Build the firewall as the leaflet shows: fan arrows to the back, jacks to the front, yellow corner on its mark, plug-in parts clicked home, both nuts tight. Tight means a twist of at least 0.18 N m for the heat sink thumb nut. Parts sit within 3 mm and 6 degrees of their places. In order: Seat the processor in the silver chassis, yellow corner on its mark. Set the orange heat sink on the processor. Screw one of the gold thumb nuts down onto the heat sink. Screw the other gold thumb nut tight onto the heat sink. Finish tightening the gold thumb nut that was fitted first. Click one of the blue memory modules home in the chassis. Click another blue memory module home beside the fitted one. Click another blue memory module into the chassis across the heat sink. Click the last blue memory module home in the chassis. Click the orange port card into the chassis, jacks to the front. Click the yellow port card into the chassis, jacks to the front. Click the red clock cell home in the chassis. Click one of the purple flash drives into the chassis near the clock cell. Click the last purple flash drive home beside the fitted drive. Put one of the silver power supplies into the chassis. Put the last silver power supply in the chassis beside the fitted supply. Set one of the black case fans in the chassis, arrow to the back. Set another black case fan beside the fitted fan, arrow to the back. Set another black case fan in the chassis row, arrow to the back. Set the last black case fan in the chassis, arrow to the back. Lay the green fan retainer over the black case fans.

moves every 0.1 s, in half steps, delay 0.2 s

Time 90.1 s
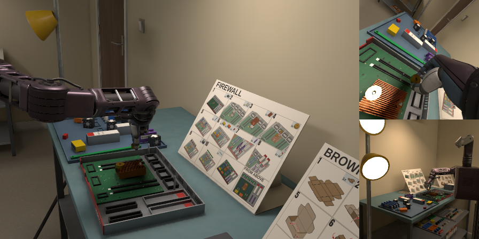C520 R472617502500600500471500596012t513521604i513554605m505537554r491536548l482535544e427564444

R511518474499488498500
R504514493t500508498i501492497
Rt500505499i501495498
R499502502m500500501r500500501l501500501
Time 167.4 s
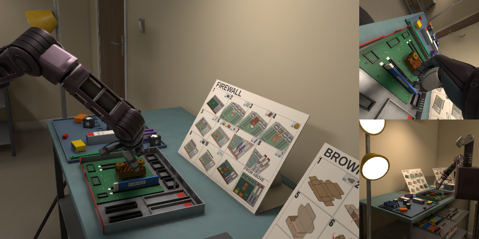C520 R474618470530595513461500592012t513527605i520552605m505551605r492534554l482532549e421536446

Rl500500501 B518530545
R497496511 B524539558
B525543563
B524541561
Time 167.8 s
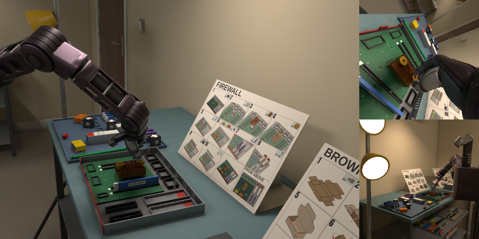C520 R474619492528594516453499588012t513527605i520551605m505551605r492534555l482533550e422535460

B520534550
B514522534
B506510516
hold
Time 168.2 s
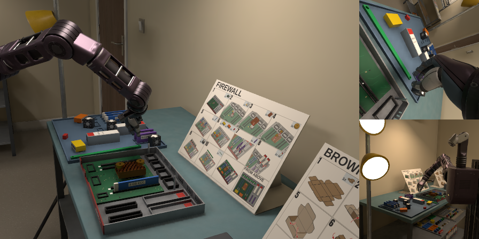C520 R467618535526595520439500579012t513527605i520551605m505551605r492534556l482533550e422536495

hold
hold
hold
hold
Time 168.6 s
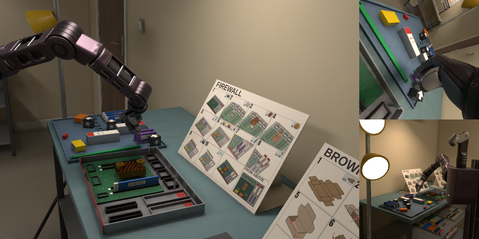C520 R467619537525595521438499578012t513527605i520551605m505551605r492534556l482533550e421536500

hold
hold
R495494510
R489488526500502500500
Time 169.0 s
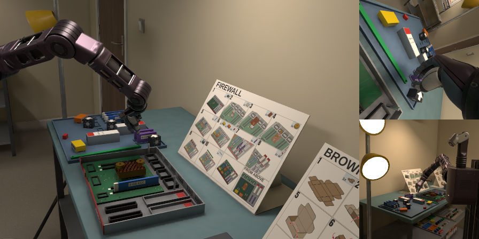C520 R466618537525595521438500578012t513527605i520551605m505551605r492534556l482533550e421536500

R478490551500504500500
R470496572500506500500
R463498591498506501500
R461498600500506500500
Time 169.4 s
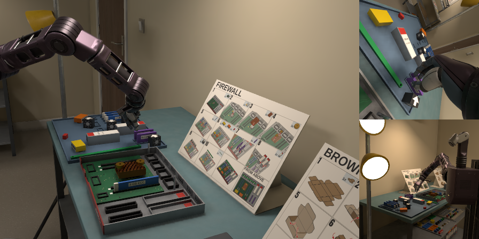C520 R464617544526595520439500580012t513527605i520551605m505551605r492534556l482533550e421534501

R460498602500508500500
R458500603500508500500
R459500605500508500500
R459498605500508500500
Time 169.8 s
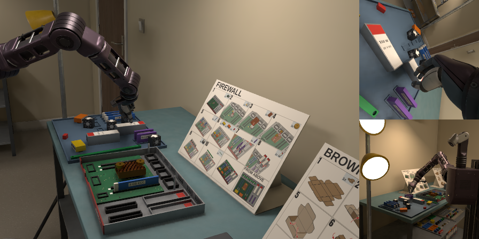C520 R457617564526595518444500583012t513527605i520551605m505551605r492534556l482533550e422531506

R461498604502508501500
R459498605502508501500
R458498603502508499500
R459498605500508500500
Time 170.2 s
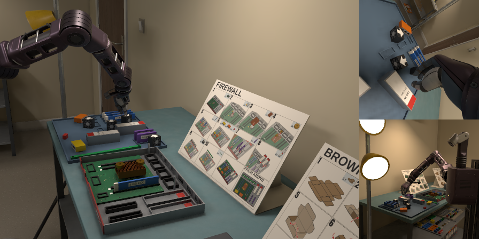C520 R449617585527595516448500585012t513527605i520551605m505551605r492534556l482533550e425530517

R459502605500508500500
R460506602500506500500
R464514595502506499500
R469522583502506501500
